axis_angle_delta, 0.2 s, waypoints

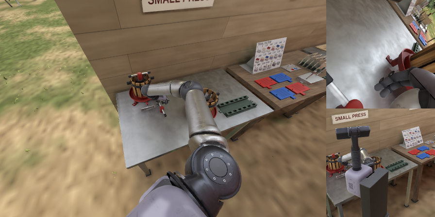R 517 -380 97, 0 0 -100, -31 -95 0, 47, tips 13 10 105, 20 69 106, 5 69 105, -8 34 55. Base. Head -40 52. Camera 109 -50 713, 47 -39 -79, -64 -77 0

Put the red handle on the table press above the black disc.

position: 0.0 -0.1 -1.4; rotation: 0.08 0.05 -1.00 0.8; gripper: 4.7; thumb: 0.0 0.0 0.0; index: 0.0 0.0 0.0; middle: 0.0 0.0 -0.1; ring: 0.0 -0.1 0.0
base: 0.0 0.0 0.0
